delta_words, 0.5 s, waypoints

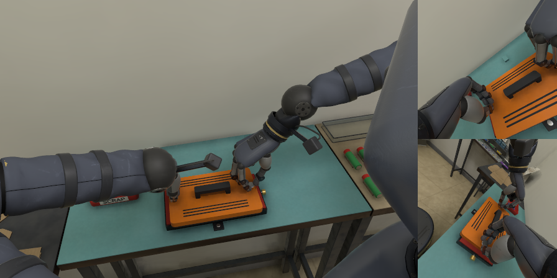R 65 557 485, 1 100 0, -97 1 -22, 7, tips 14 36 123, 25 57 125, 5 58 125, -9 40 58, -21 39 53. L -118 554 457, 0 100 0, 19 0 -98, 0, tips 16 -40 123, 23 -52 124, 6 -58 126, -10 -40 60, -21 -40 55. Base. Camera 608, -4 65 76, 100 6 0

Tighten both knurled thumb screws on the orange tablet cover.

R left 1 cw 24 close 7t504521491i497488495m500490495r499501499l500501499 L left 2 down 3 cw 23 close 1t501482492i498507497m500513494r500499498l500498497 B500500500
